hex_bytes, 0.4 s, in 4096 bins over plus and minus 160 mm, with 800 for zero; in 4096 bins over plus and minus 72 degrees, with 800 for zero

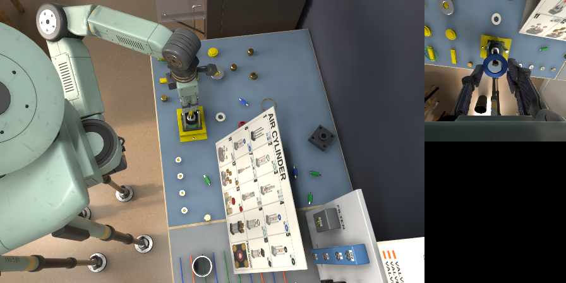R -52 908 446, 0 100 0, 27 0 -96, 48. Base. Camera 1938, 2 95 33, 100 -2 0

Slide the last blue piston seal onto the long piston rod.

8188178D3800800857A6C800800800
